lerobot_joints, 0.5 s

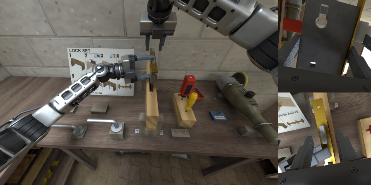R joints 97 13 -72 76 -110 100 58, 562 -42 1176, 41 -1 -91, -1 -100 0, 41. L joints 46 26 -46 88 -61 37 25, 534 -33 1100, 25 -97 0, 0 0 100, 82. Torso joints 465. Base. Head 2 44. Camera 122 3 1342, 72 2 -69, 3 -100 0
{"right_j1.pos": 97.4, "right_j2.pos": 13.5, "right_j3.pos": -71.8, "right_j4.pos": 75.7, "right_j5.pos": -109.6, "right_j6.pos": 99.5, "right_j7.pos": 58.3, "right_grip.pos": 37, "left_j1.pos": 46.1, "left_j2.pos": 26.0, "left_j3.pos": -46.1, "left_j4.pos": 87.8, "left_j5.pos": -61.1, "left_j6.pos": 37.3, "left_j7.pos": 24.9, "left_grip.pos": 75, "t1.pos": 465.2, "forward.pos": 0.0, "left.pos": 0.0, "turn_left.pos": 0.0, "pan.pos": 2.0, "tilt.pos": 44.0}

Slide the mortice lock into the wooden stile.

{"right_j1.pos": 95.7, "right_j2.pos": 13.1, "right_j3.pos": -72.9, "right_j4.pos": 74.9, "right_j5.pos": -111.0, "right_j6.pos": 97.3, "right_j7.pos": 58.1, "right_grip.pos": 37, "left_j1.pos": 46.1, "left_j2.pos": 26.0, "left_j3.pos": -46.0, "left_j4.pos": 87.8, "left_j5.pos": -61.0, "left_j6.pos": 37.3, "left_j7.pos": 24.8, "left_grip.pos": 66, "t1.pos": 465.3, "forward.pos": 0.2, "left.pos": -0.1, "turn_left.pos": 0.0, "pan.pos": 2.0, "tilt.pos": 44.0}
